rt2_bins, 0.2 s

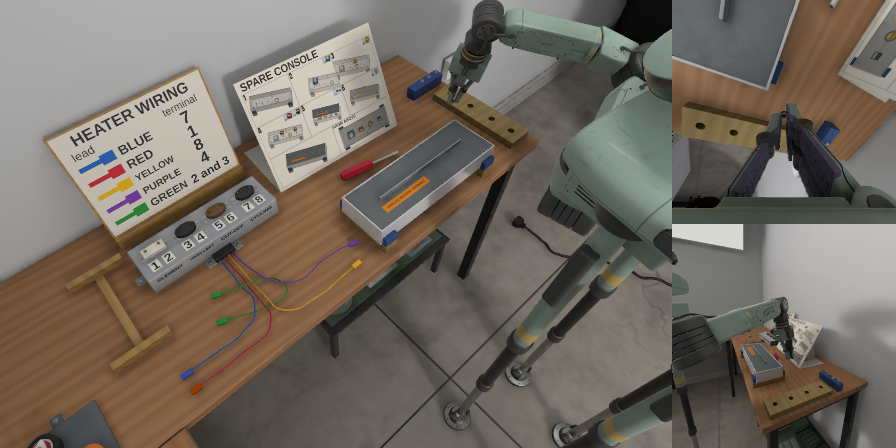R 677 -76 146, 20 -3 -98, 83 54 16, 5. Base. Camera -41 705 960, 51 -28 -81, -51 -86 -2

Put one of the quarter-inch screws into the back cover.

0 104 131 128 118 136 187 255 128 128 128
